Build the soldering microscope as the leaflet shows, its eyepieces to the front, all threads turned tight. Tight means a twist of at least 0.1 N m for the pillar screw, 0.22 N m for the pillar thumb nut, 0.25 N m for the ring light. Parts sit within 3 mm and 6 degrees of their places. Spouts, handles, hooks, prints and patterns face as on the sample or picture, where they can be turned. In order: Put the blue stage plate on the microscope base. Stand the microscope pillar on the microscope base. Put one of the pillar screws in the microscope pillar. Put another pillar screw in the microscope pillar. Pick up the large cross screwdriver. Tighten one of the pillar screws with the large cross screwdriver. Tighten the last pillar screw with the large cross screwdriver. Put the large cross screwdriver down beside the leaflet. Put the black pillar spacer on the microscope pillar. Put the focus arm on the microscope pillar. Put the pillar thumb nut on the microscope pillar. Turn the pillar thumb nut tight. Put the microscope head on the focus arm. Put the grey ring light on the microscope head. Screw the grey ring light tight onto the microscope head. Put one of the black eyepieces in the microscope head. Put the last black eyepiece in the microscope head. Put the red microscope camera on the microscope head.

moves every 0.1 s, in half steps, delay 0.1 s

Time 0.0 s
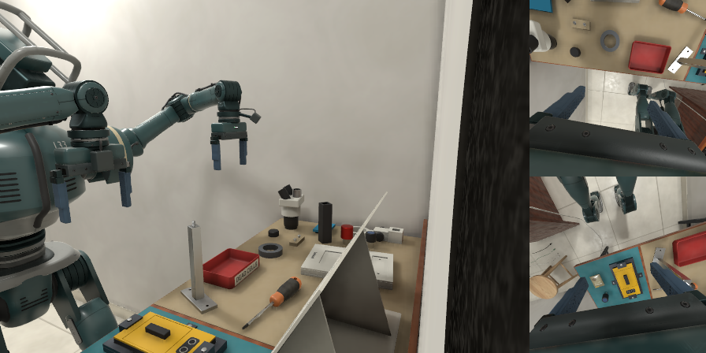C511 R416549398500600500556500583110e373507338 L472539485500600499445500416110e422494541

hold
R500496500 L500496500
R500486500e500486500 L500486500e500486500
R500472500e500470500 L500472500e500470500
R500458500e500460500 L500458500e500460500
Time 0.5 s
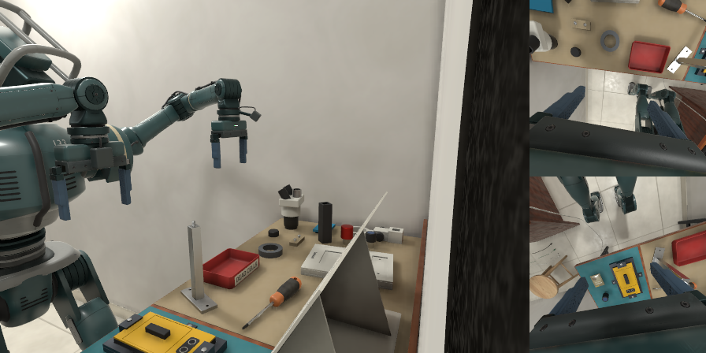C511 R416546398500600500556500583110e373506338 L472536485500600499445500416110e422493541

R500450500e500454502 L500448500e500454498
R500450500e500454502 L500450500e500452498
R500454500e500456500 L500454500e500456500
R500458500e500458500 L500458500e500458500
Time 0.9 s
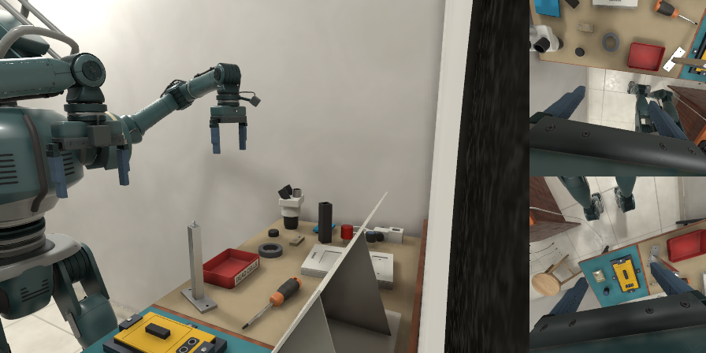C511 R416536398500600500556500583110e373497338 L471526485500600499445500416110e422483541

R500458500e500458500 L500458500e500458500
R500460500e500460500 L500462500e500460500
R500460500e500460500 L500462500e500460500
R500460500e500458500 L500460500e500458500
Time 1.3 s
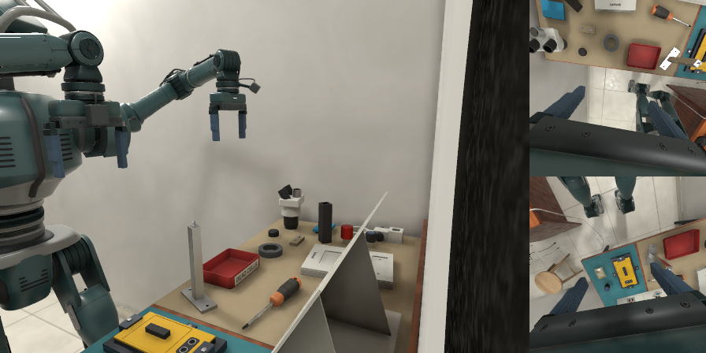C511 R416527398500600500556500583110e373488338 L472517485500600499445500416110e422474541

R500460500e500458500 L500458500e500458500
R500458500e500458500 L500458500e500458500
R500462500e500462500 L500462500e500462502
R500472500e500466498 L500472500e503466504
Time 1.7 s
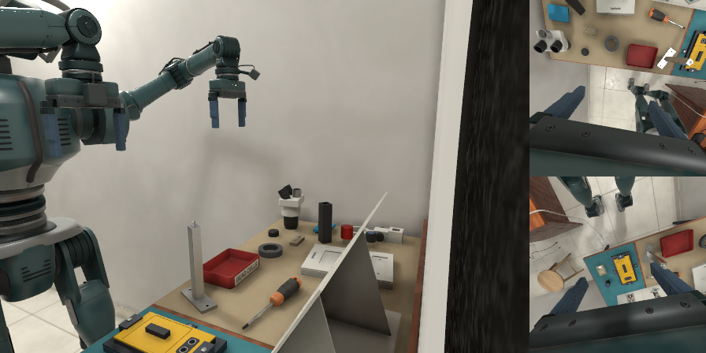C511 R416518398500600500556500583110e373479338 L471508485500600499445500416110e422465541

R500486500e500480498 L500486500e502480502
hold
hold
hold
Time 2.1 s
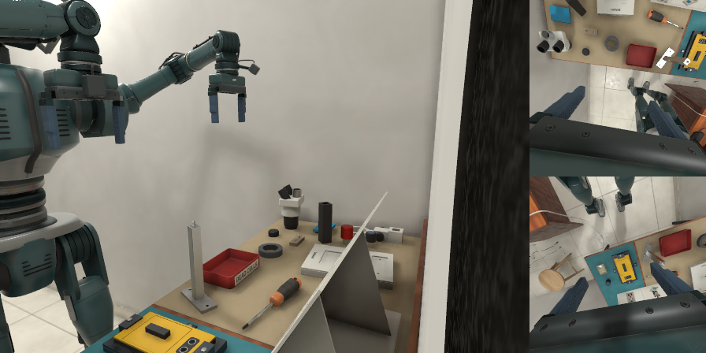C511 R416515398500600500556500583110e373474338 L472506485500600499445500416110e422460541

hold
hold
B503503499
B511508497
B521516493
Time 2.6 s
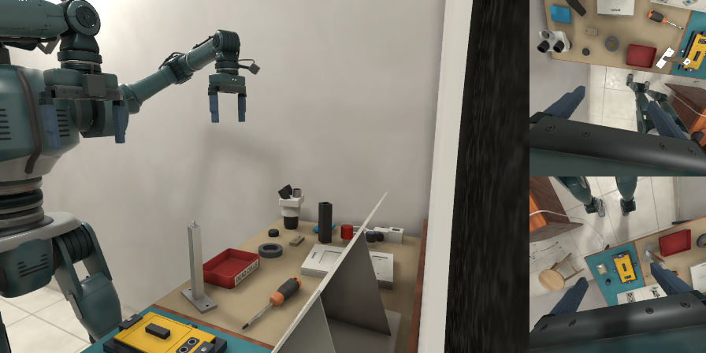C511 R416515398500600500556500583110e373474338 L472505485501600499445500416110e423460541

B531523490
B538528488
B542531488
B544533487
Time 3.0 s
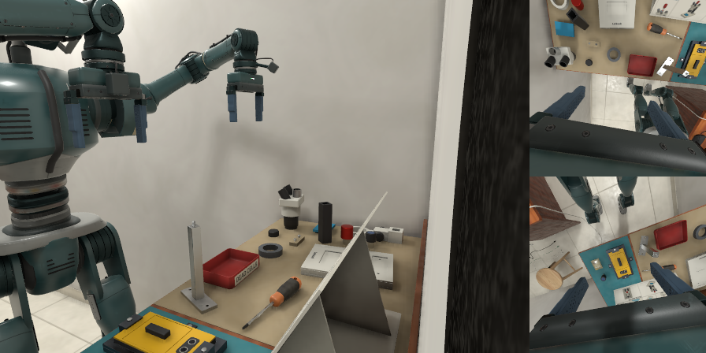C511 R430515397500600500558500581110e385474338 L488505482501600499443500418110e440460540

B544532487
B540529487
B534525489
B526519492
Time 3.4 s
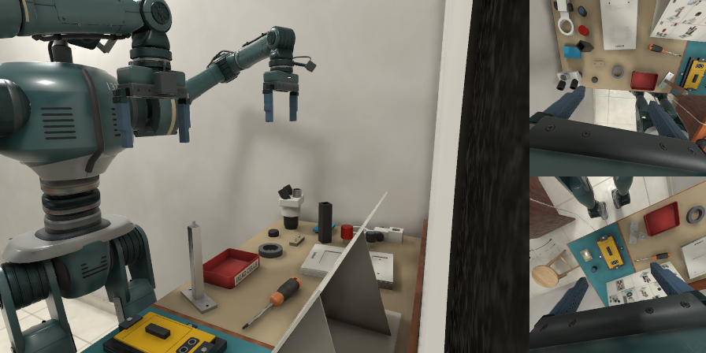C511 R451515394500600500561500579110e404474337 L513506478500600499440500420110e466460537

B516512495
B506505498
hold
hold
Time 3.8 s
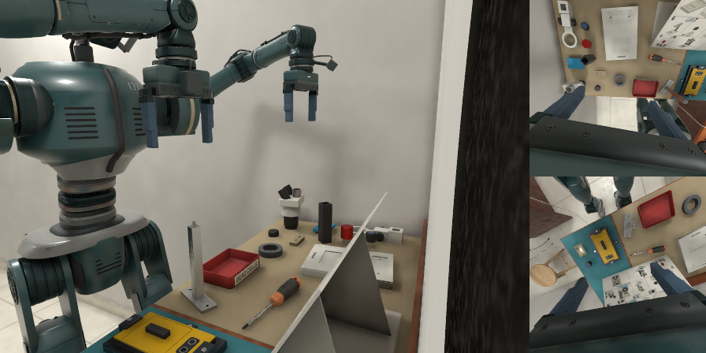C511 R461515393500600500563500578110e412474337 L523506475500600500438500421110e478460535

L498500500500458500500 B501500500
L502502500500414500500
L502500500500396500500
L500498500500398500500
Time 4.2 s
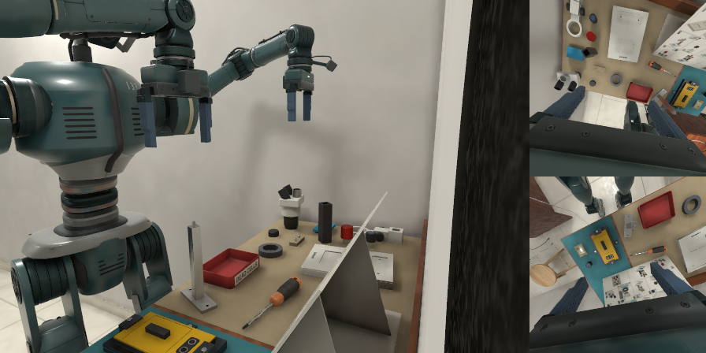C511 R460515393500600500562500578110e412474337 L522506475500600500465500406110e477458535

L498498502500396500500
L500500500500396500500e478460482
L502500500500396500500
L500500500500394500500
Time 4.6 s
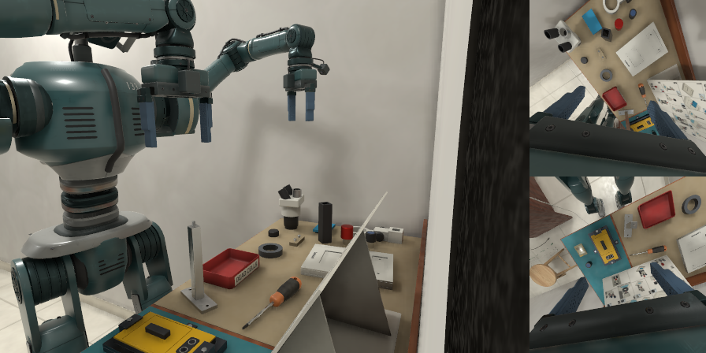C511 R460515393500600500562500578110e412474337 L522505475500600500539499408110e473451532

L498500500500396500500e487478488
L499504504500400500500
L493520526500426500500
L486540548500454500500
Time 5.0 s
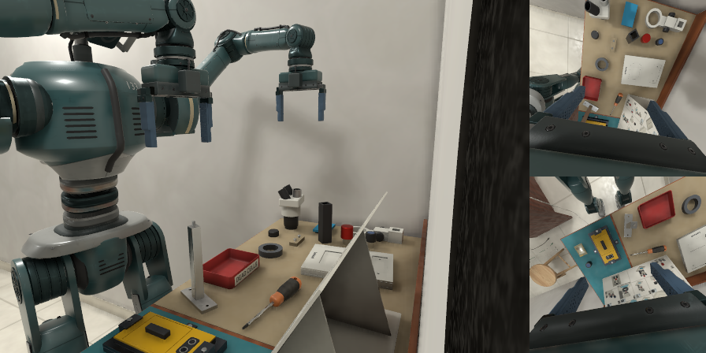C511 R460515393500600500562500578110e412474337 L522506475500600500592500461110e469444528

L482554565500468500500
L481564574500468500500
L486572575500464500500
L491576570500464500500
